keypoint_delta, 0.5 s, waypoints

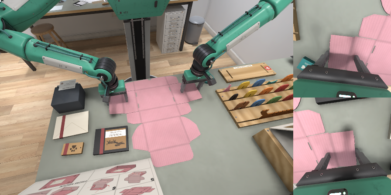R -156 563 396, 3 100 0, -98 3 -20, 82. L 220 563 468, -4 100 -1, -98 -4 -19, 82. Base. Camera 579, -1 80 59, 100 2 0

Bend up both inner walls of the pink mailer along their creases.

R502500500499498501508501503 L484470498501498500492500498 B500500500
